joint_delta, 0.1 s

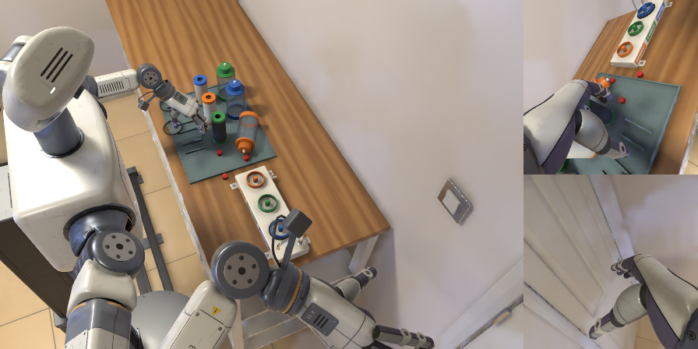R joints 57 109 -20 129 57 -81 131, 435 -504 666, 88 0 -48, 6 -99 12, 96, tips 15 -12 123, 21 106 124, 4 106 125, -13 107 122, -28 104 102. L joints -35 44 25 113 77 -58 -46, 351 405 121, 4 -3 -100, -80 60 -5, 85, tips 15 3 125, 23 -97 126, 7 -97 126, -10 -40 66, -22 -39 60. Torso joints 899. Base. Camera 183 -637 1269, 23 54 -81, 93 -37 1

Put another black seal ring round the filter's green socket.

R499500501500499499501500 L460458570448515527482500t500500500i500500500m500500500r500500500l500500499
